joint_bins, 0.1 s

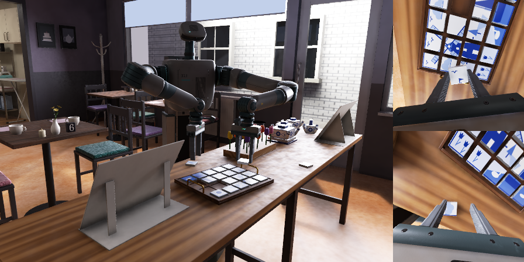R joints 96 24 -120 130 -105 65 59, 419 -86 803, 1 0 -100, 75 -66 1, 68. L joints 82 26 -93 97 82 -84 24, 601 91 822, -1 0 -100, -74 -67 1, 51. Torso joints 668. Base. Camera 1804 -591 1276, -91 33 -23, 34 94 1

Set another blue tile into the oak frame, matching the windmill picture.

125 127 126 131 122 129 130 136 127 115 129 110 129 128 153 84 128 128 128 128
